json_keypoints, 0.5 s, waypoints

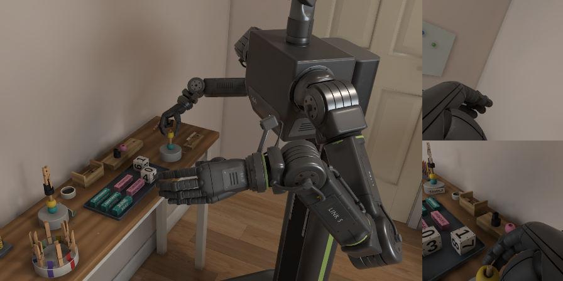R 282 -407 101, 15 54 -83, 96 -27 0, 22, tips 13 21 105, 20 54 105, 5 56 106, -8 34 54, -18 33 49. L 451 348 451, 54 -76 -37, -84 -51 -17, 81, tips 13 10 103, 18 -89 104, 3 -89 105, -11 -90 102, -24 -88 86. Base. Camera 614 921 853, -30 -81 -49, -95 32 5
{"right": {"points": [264.3, -471.8, 200.1, 261.9, -401.3, 100.8, 302.3, -412.6, 100.7], "thumb": [12.6, 20.8, 105.0], "index": [19.9, 54.4, 104.9], "middle": [4.9, 56.3, 105.6], "ring": [-8.1, 34.4, 53.6], "little": [-18.1, 33.0, 48.5]}, "left": {"points": [386.4, 438.7, 495.1, 408.5, 322.0, 441.9, 493.2, 373.5, 459.3], "thumb": [12.6, 10.3, 103.3], "index": [17.8, -89.0, 104.3], "middle": [3.3, -89.5, 105.3], "ring": [-10.6, -90.1, 102.1], "little": [-23.6, -87.9, 85.7]}, "base": [0.0, 0.0, 0.000]}

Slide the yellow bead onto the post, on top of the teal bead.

{"right": {"points": [264.1, -471.5, 174.0, 263.1, -401.7, 74.4, 300.8, -412.3, 74.3], "thumb": [12.7, 23.2, 104.6], "index": [19.8, 53.9, 104.8], "middle": [4.9, 54.7, 105.1], "ring": [-8.1, 34.5, 53.3], "little": [-17.9, 33.1, 48.6]}, "left": {"points": [386.9, 437.8, 495.1, 409.0, 321.1, 441.9, 493.7, 372.6, 459.3]}, "base": [-0.1, -0.3, 0.000]}
